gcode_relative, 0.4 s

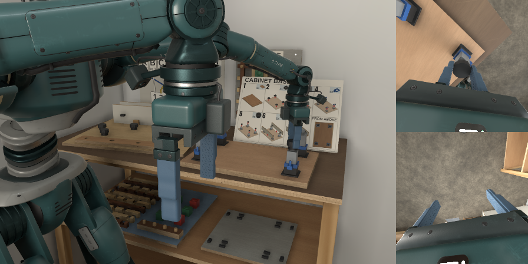R 502 -265 273, 0 0 -100, 0 100 0, 110. L 564 429 125, 0 1 -100, 40 -92 -1, 38. Base. Camera 651 -627 462, -35 89 -29, 93 36 0

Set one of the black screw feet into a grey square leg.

T2 G91 G1 X0.1 Y0.7 Z-0.3 A0.1 B0.0 C-46.4 S29.9
